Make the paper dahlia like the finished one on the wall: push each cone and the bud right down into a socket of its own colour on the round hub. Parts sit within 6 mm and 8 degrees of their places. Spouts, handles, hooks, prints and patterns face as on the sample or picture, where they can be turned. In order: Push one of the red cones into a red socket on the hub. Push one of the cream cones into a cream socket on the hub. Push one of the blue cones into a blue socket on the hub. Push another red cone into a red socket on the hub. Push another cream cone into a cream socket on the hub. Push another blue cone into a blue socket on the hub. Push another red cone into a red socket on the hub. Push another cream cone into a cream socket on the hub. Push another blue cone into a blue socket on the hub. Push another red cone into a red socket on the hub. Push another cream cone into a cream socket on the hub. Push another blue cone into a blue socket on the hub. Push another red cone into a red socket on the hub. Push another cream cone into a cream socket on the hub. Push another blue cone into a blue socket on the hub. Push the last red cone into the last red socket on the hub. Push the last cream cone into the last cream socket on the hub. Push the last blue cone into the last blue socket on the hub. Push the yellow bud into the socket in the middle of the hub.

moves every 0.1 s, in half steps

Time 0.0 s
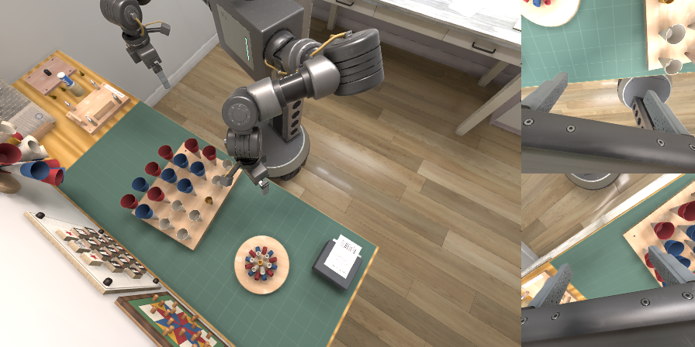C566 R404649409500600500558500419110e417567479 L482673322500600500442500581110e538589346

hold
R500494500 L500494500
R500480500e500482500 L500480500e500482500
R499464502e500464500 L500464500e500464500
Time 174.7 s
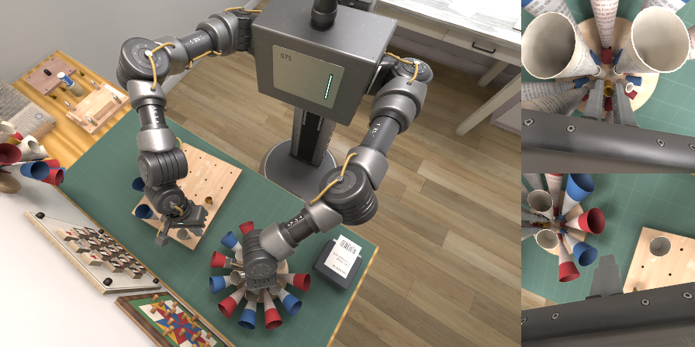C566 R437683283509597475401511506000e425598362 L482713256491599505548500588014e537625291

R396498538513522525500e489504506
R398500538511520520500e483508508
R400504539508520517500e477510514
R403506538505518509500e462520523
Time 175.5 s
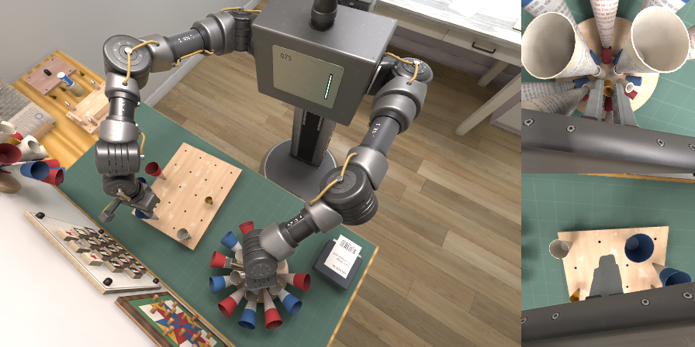C566 R394685300489598484406495533000e410603372 L482713256491599505548501588014e537625291

R433520528500504500500e470528520
R457522518e479524513
R480520511
R497510503
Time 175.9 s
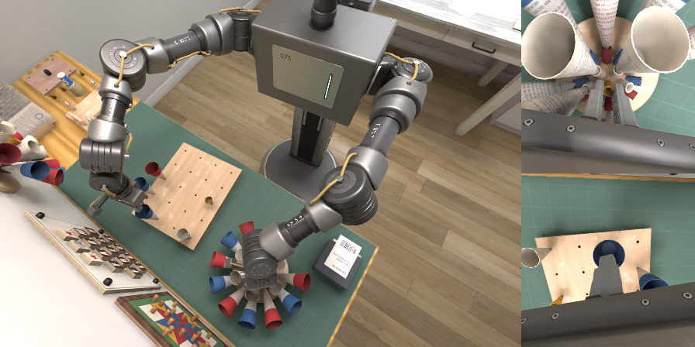C566 R384690305489598484406495535000e405608375 L482713256491599504548500588014e537625291

hold
hold
hold
R498502499 L500494500500498500500
R497506501 L499490502500492500500
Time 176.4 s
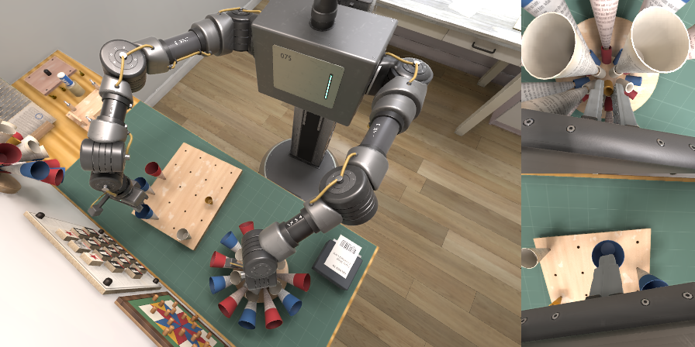C566 R384691305489598484407495535000e405608375 L482713257491599505548500588014e537625291

R499516502 L499488502500484500500
R501524503500498500500 L500490500500476500500
R502530501 L500492500500468500500
R500532500 L500494500500464500504
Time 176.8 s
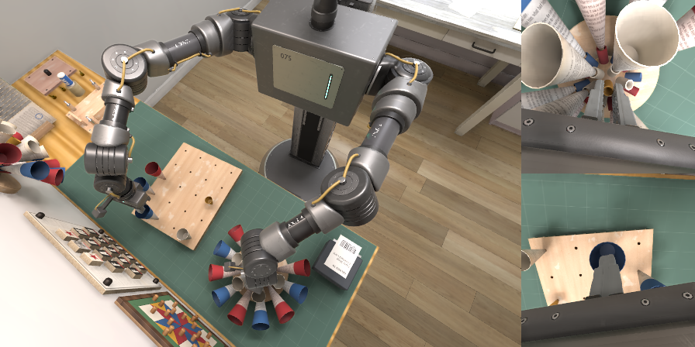C566 R383696305489598484406495534000e405611374 L482712257491600503532500595014e538625290

R500524500 L499496502500464500500
R499514502500500500520 L501496503500466500500
R501506503 L501496503500470500500
R501504503 L501496503499476502500
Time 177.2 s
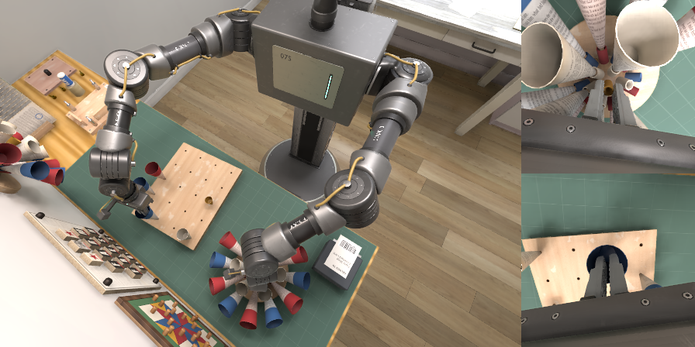C566 R383700305489598484406495534013e405614374 L482712257490600501506500600014e539626289

R502500501 L501504503499484502500
L502510501500492500500e501502498
hold
R500498500
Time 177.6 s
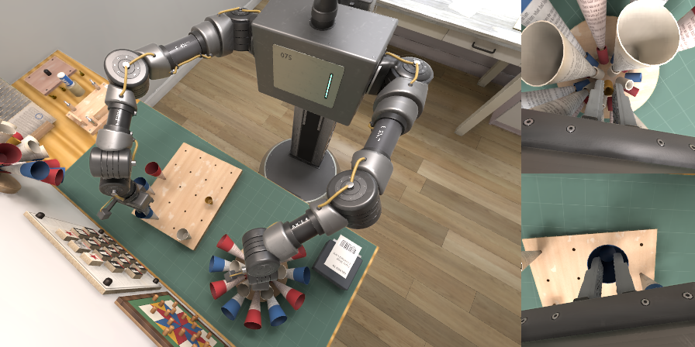C566 R384700305489598484406495534017e404614374 L482713257489599500498500600014e540626289

R500486500
R503470499
R509448500498502499500 L502506501
R521432502496508498500
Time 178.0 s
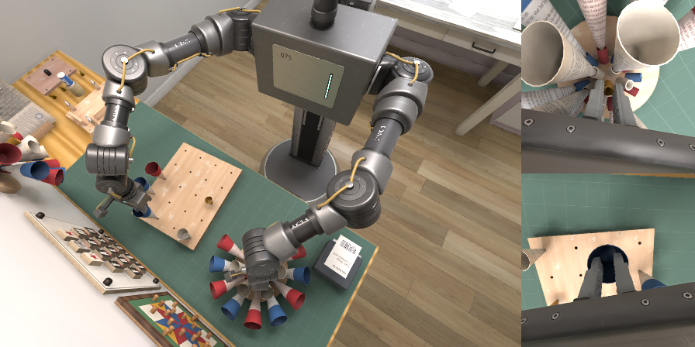C566 R384694305489598484406495535017e405610375 L482713257489599500498500600014e540626289

R549432508492518494500
R573444512485530489500
R580460517479542484500
R580474522476548479500
